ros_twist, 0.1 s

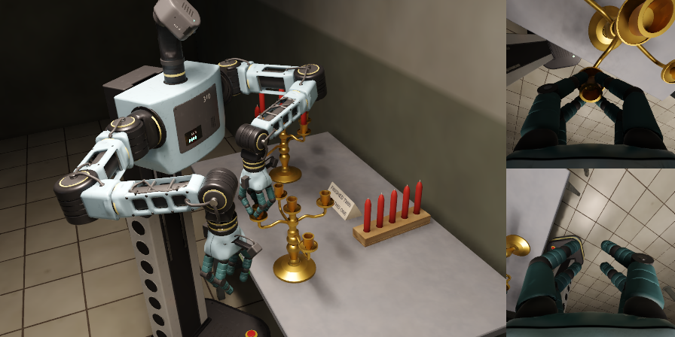R 473 -399 1089, 0 0 -100, -13 -99 0, 28, tips 19 -22 131, 19 22 131, -19 22 131, -19 -23 131. L 325 -47 1006, 0 0 -100, 98 -19 -1, 8, tips 18 13 131, 19 -11 131, -19 -11 131, -19 11 131. Base. Camera 993 -1059 1828, -48 72 -50, 85 52 -7

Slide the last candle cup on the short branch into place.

right_twist: {linear: {x: 0.000, y: 0.000, z: 0.000}, angular: {x: 0.00, y: 0.00, z: 0.00}}
right_gripper: {position: 0.028}
right_thumb: {thumb_x: 0.000, thumb_y: 0.000, thumb_z: 0.000}
right_index: {index_x: 0.000, index_y: 0.000, index_z: 0.000}
right_middle: {middle_x: 0.000, middle_y: 0.000, middle_z: 0.000}
right_ring: {ring_x: 0.000, ring_y: 0.000, ring_z: 0.000}
left_twist: {linear: {x: -0.010, y: 0.010, z: 0.000}, angular: {x: 0.00, y: 0.00, z: -0.09}}
left_gripper: {position: 0.008}
left_thumb: {thumb_x: 0.000, thumb_y: 0.000, thumb_z: 0.000}
left_index: {index_x: 0.000, index_y: -0.041, index_z: -0.008}
left_middle: {middle_x: 0.000, middle_y: 0.013, middle_z: 0.000}
left_ring: {ring_x: 0.000, ring_y: 0.030, ring_z: 0.002}
cmd_vel: {linear: {x: 0.000, y: 0.000}, angular: {z: 0.00}}
